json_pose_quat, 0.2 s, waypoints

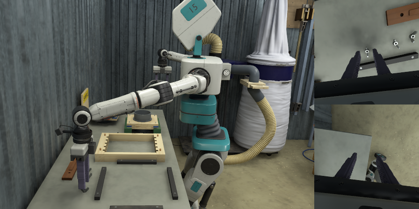R 310 -420 170, -1 0 -100, -98 -21 0, 60. L 437 673 41, 0 0 -100, 13 -99 0, 38. Base. Camera 47 1546 608, 14 -95 -27, -99 -16 4
{"right": {"position": [0.310, -0.420, 0.170], "rotation": [0.000, 0.778, -0.628, -0.003], "gripper": 0.060}, "left": {"position": [0.437, 0.673, 0.041], "rotation": [0.001, 0.998, 0.063, 0.000], "gripper": 0.038}, "base": [0.000, 0.000, 0.000]}

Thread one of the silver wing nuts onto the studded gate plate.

{"right": {"rotation": [0.001, 0.778, -0.628, -0.002]}, "left": {"position": [0.437, 0.671, 0.014], "rotation": [-0.001, 0.998, 0.063, 0.002]}, "base": [-0.001, 0.000, 0.000]}
